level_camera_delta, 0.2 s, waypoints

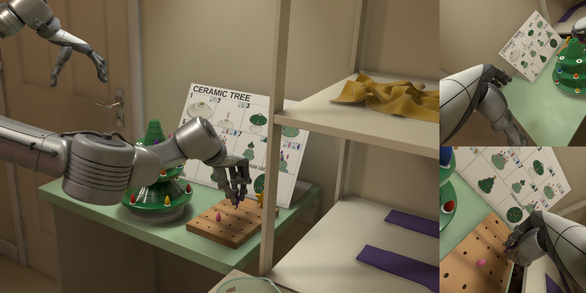R 56 576 1137, 26 96 -7, 53 -8 85, 4, tips 17 39 134, 26 59 136, 7 60 135, -11 45 62. L -377 338 1346, 0 100 -1, -83 0 -55, 104, tips 8 17 129, 25 -119 131, 7 -120 132, -12 -121 128. Base. Camera 655, 1 36 93, 100 -2 0

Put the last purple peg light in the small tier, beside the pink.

R483463521500507500496t500506498i499496498m500497499r500499501 L500500500500500500500t500500500r500500500 B500500500
